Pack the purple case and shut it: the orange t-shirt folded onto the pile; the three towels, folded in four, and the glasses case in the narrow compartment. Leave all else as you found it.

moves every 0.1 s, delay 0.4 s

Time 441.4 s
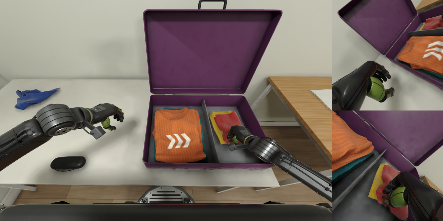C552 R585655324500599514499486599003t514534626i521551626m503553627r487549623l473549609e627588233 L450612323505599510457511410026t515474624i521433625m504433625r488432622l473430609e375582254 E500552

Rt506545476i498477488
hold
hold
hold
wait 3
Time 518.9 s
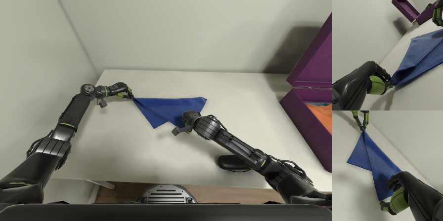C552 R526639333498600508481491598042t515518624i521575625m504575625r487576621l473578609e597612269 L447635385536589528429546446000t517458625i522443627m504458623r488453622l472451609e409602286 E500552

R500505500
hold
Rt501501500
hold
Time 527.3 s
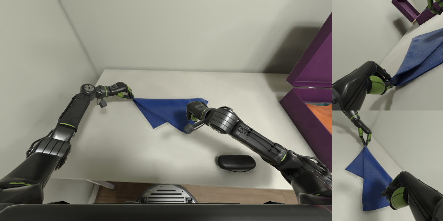C552 R528624336492598519464479591000t510550616i520541622m501553627r487551622l472553609e606604271 L447635385536589528429546446000t517458625i522443627m504457623r488453622l472451609e409602286 E500552

hold
hold
Ri501503501m501498499
hold
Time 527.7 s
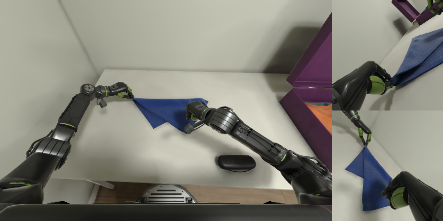C552 R528624336492598519464479591000t511548617i523544624m502553627r487551622l472553609e606604271 L447635385536589528429546446000t517458625i522443627m504457623r488453622l472451609e409602286 E500552

Ri501503501
Ri500503501
hold
Ri500502501m500498499
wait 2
Rt499499501
Ri499500500
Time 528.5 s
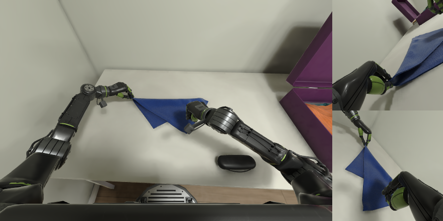C552 R528624336492598519464479591000t510543619i522547625m503551626r487551622l472553609e606604271 L447635385536589528429546446000t517458625i522443627m504457623r488453622l472451609e409602286 E500552

hold
Rm501498499
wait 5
Ri499499499
hold
hold
Rm500498499
hold
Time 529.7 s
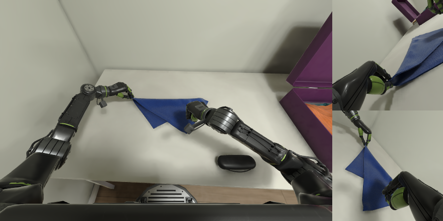C552 R528624336492598519464479591000t510543620i522549625m503551626r487551622l472553609e606604271 L447635385536589528429546446000t517458625i522443627m504457623r488453622l472451609e409602286 E500552

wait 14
R499502498499501500500t499497501i500501500m500500499r500501500l500502500
R498505497499503500500t499488502i500511502m499509501r500509501l499510501
R497508496498504499500t499476502i501522502m500521500r500521501l499520501
R497511495497505499500t501475502i500522501m500526501r500524500l500522500
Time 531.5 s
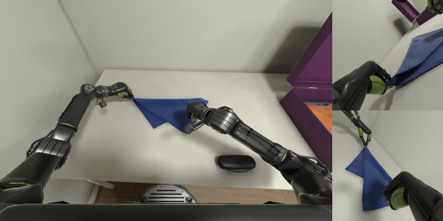C552 R528624336492598519464479591000t510543620i521549625m503551626r487551622l472553609e606604271 L447635385536589528429546446000t517458625i522443627m504457623r488453622l472451609e409602286 E500552

R496513495497507499500t502484501i500517499m501517499r501516499l501513499
R496514495497507499500t503493501i500510499r501508499l501508499
R497514495496507499500m501501499l501504499
R498514495497506499500t502500501i500502500r500501500
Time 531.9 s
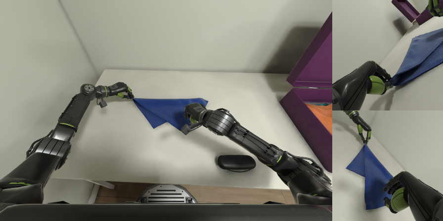C552 R527627335494598517468482593023t509527622i521564626m502565627r487566623l471568611e604606271 L447635385536589528429546446000t517458625i522443627m504457623r488453622l472451609e409602286 E500552

R498513496498505499500
R499512497499504499500t502500501
R499509498499503500500
R500506498499502500500t501500500m500501500
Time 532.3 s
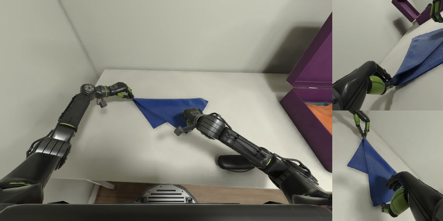C552 R526633333497599512478487597046t512515623i521577625m503577626r488578622l472579609e599610270 L447635385536589528429546446000t517458625i522443627m504457623r488453622l472451609e409602286 E500552

R500503499
R500501499
Rt501501500
hold
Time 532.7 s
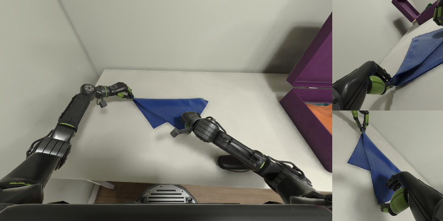C552 R526638332498599510483489598046t514515624i521577625m504577626r488578622l473580609e597613269 L447635385536589528429546446000t517458625i522443627m504457623r488453622l472451609e409602286 E500552

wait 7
R501501499
R501503499
R500506499
R500508499
